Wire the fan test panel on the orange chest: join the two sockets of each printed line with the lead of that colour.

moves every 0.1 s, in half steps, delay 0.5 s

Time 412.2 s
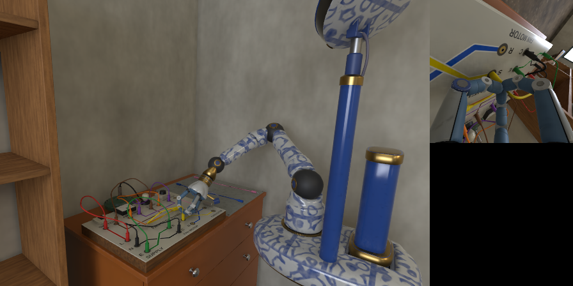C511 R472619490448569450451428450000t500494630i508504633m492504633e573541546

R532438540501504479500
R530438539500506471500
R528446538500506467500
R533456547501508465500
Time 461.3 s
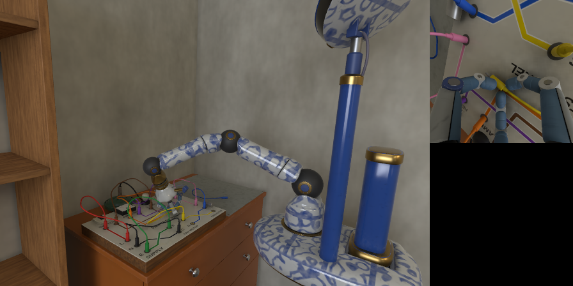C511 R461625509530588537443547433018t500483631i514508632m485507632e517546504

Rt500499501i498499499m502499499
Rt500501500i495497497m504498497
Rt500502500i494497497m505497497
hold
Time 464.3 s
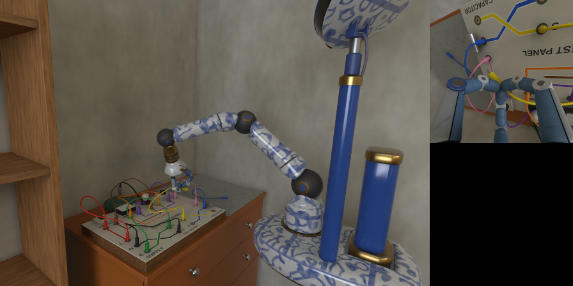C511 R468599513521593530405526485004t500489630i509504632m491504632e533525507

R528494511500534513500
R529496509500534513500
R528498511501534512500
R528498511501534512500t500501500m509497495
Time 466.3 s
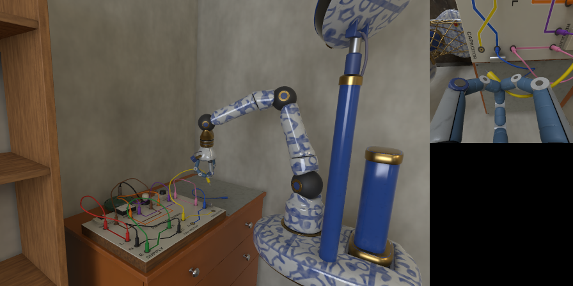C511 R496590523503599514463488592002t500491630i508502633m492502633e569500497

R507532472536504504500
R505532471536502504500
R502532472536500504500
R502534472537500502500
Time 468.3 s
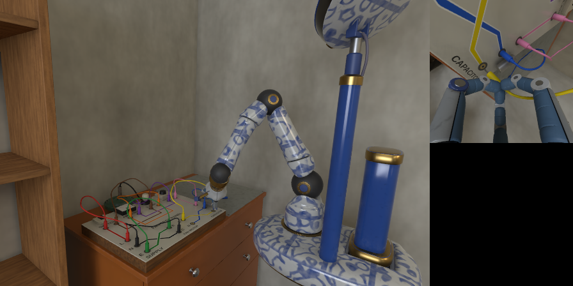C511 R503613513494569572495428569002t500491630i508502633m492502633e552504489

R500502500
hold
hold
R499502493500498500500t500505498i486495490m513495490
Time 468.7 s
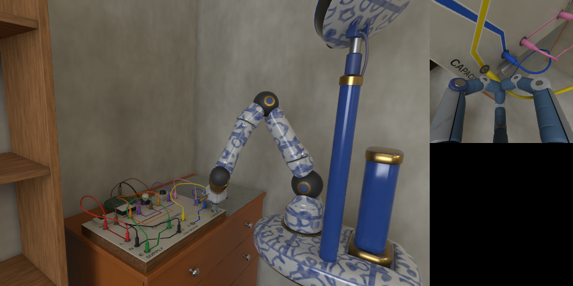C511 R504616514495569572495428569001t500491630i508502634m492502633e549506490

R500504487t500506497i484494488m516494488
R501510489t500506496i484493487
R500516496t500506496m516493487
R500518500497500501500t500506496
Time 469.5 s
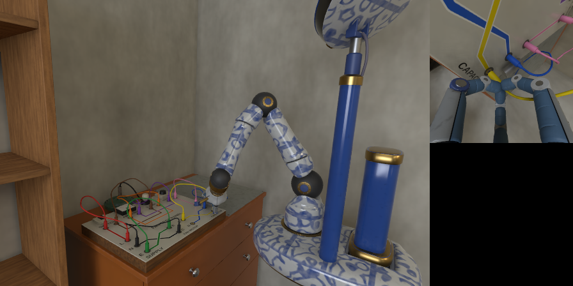C511 R504617512494569572495427569001t500492630i508503634m492503633e547507490

R499504502t500503498i485492489m514492489
R500496500t500498500i493497494m506497494
R502492496t500492502i503503498m497503498
R501486489t500491503i506505500m494505500
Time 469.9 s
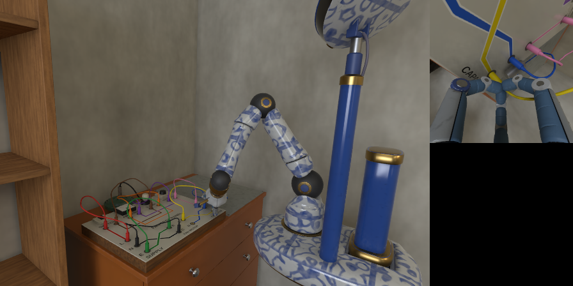C511 R504619512494569572495428569001t500493629i508504633m492504633e546508491

R501474479i507506500m493506500
R503462466i505504501m495503501
R506444450i502502500
R507432444499500497500
R506440469491500487500
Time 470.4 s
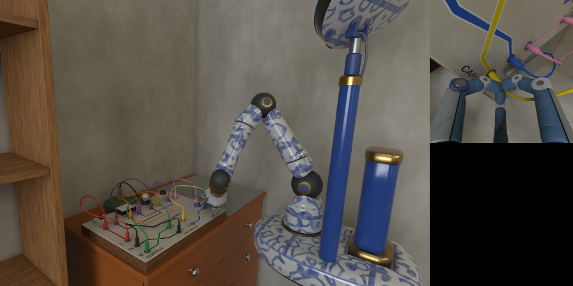C511 R504618512494570572495428569003t500490630i509503632m491503632e547507490

R503456508480498477500i500499500
R502472534474498475500
R502480543474498476500
R502484547474496475500e516500527
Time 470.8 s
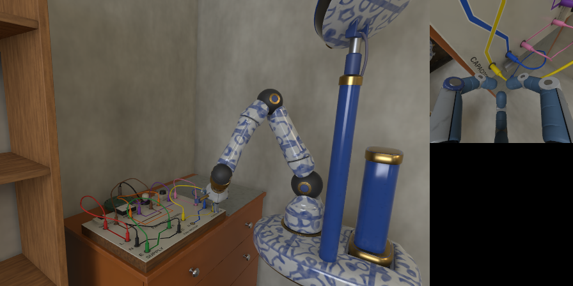C511 R504609504493570571495428569018t500483633i515509633m485508632e553503485

R502486547474492475500e505504536
R502490547476488475500
R503492546478484476500
R504498544482478478500
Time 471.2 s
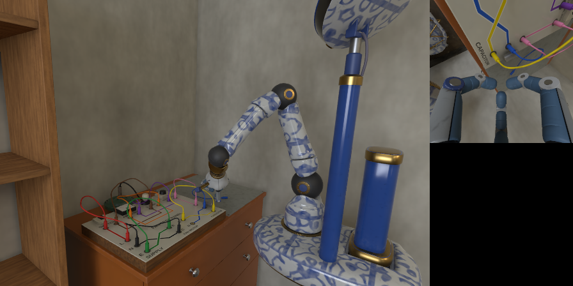C511 R506600503503578562485439578018t500483633i515508633m485508632e563499483

R504500542485474480500
R503502541485472480500
R503502541484472482500
R503502541484472482500
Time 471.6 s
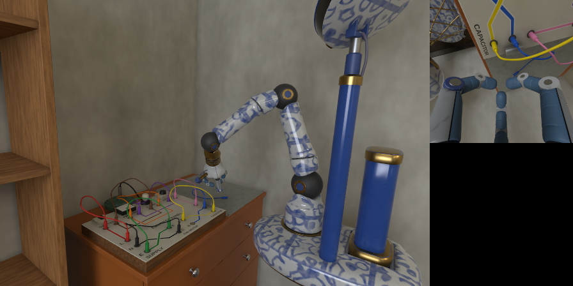C511 R506597511514587548473457586018t500483633i515508633m485508632e565499489

R503502539486472482500
R503502539485472484500
R503502541484472483500
R503502541484472483500
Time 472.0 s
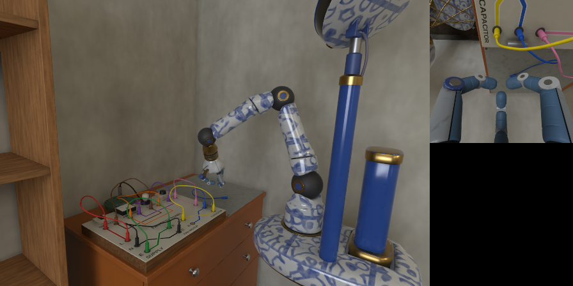C511 R508597522522590538449478583018t500483633i515508633m485508632e564501496

R503504541483472485500
R503502539483472485500
R503502539483472485500e496524540
R503502541482472487500
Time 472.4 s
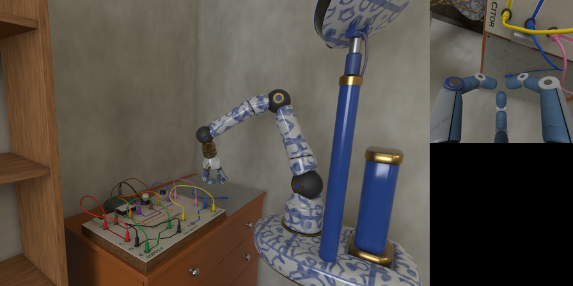C511 R508597530527591532431495572018t500483633i515508633m485508632e563504503

R503502541480472486500
R503502539480472486500
R503506539481472489500
R504514542481472489500
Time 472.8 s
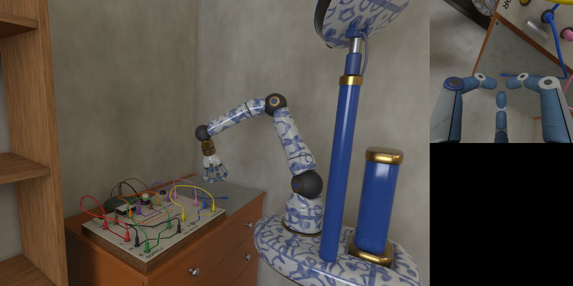C511 R509598539532591525418514555018t500483633i515508633m485508632e562508511

R504526546479474488500
R504552548479476488500
R503576550481478489500
R502586547482482491500e478572551
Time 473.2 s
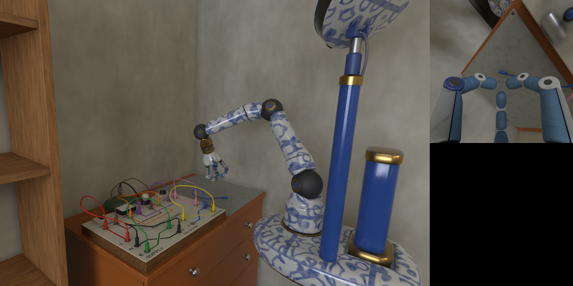C511 R510598548537591519410530533018t500483633i515508633m485508632e561514519

R502586543484484492500e481572544
R502566532489488495500e484554528
R502542519495494497500e490534515
R503520508498496499500
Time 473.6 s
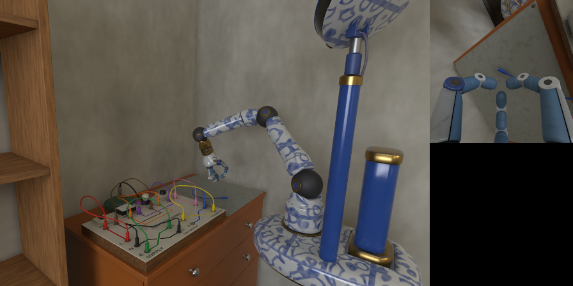C511 R511605558542590511409541509018t500483633i515508633m485508632e558523528

R501506503
hold
hold
hold
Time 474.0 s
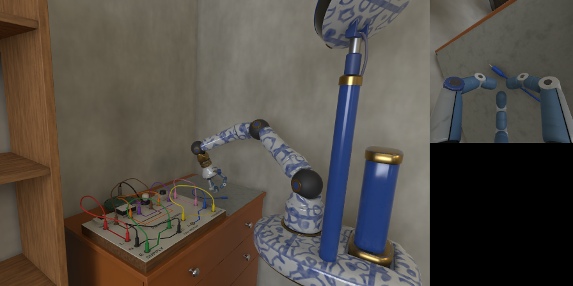C511 R512622567547588505412547493018t500483633i515508633m485508632e553537537

R513512502500502500500
R525526503
R527534504
R523536502
R513532500
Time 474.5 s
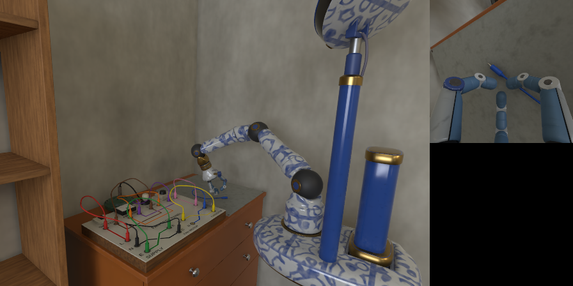C511 R512625568547588505412547491018t500483633i515508633m485508632e553540538

R504524500
R500512500
R500510500499502502500t500504501i496498501m504498501
Rt500504501i496499501
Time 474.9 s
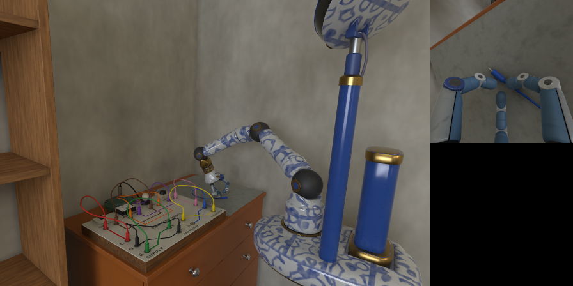C511 R516630569547588505412547492018t500483633i515508633m485508632e555540540

R500510500500500500500i495499500m504498500
R498510499i495498500m505498500
Ri499500500m501500500
Rt500499501i499500499m501500499
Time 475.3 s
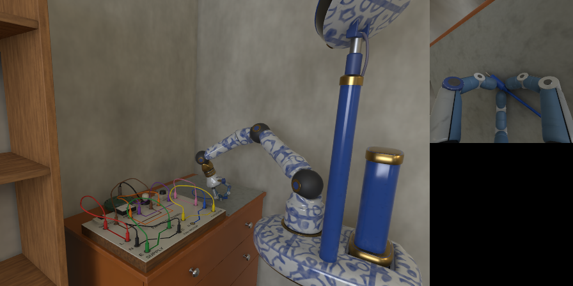C511 R518634569547588505412547492018t500482632i515507632m485508632e555541541

Rt500501499i496498497m504498497
Rt500502499i494497496m506497496
hold
Rt500504499
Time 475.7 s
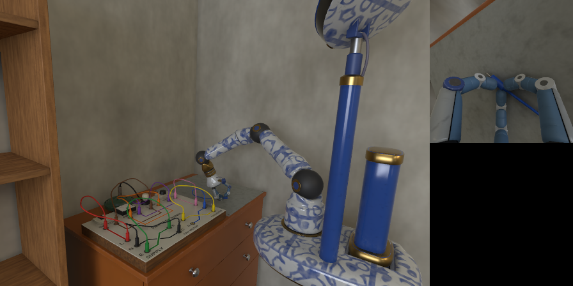C511 R518634569547588505412548492012t500483632i511506633m489506633e555541540

Rt500505499i493497496m507497496
hold
Ri493497495m508497495
hold
R501494498
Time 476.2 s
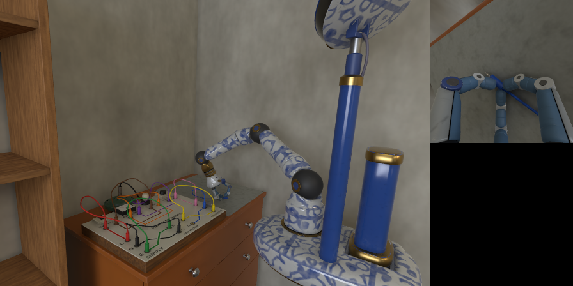C511 R518634569547588505412547492012t500482631i511505632m489505632e555541540

R497468496501502503500
R490442484504506506500t500502501i493498496e513464486
R480424462506512510500i492498496m507498496e516450476
R473420445507518512500e515442467
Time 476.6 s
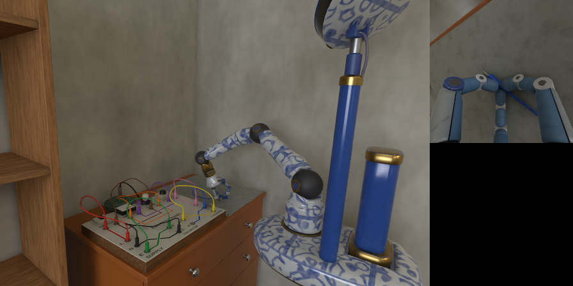C511 R518634569547588505412547492007t500486628i510504632m490504632e555541540

R469418439509520513500t500502499i492497495m508497495e514440460
R467416438508520515500t500502500e513442458
R466416437508522515500e513446455
R465420434506524516500i492497495
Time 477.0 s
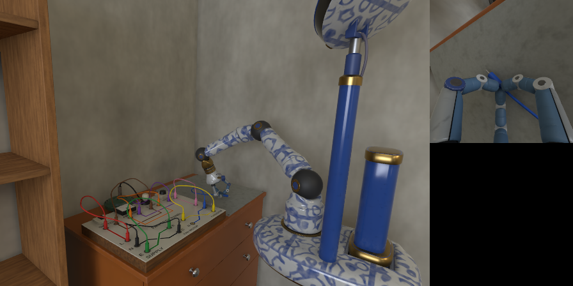C511 R517628567545589505411545495005t500487630i509503631m491503632e557537539

R465426430506524516500t500501501i491497495m509498495
R459440423507524519500
R453462413507526519500
R446478408504528520500t500501500i491497494m510497494e493478463
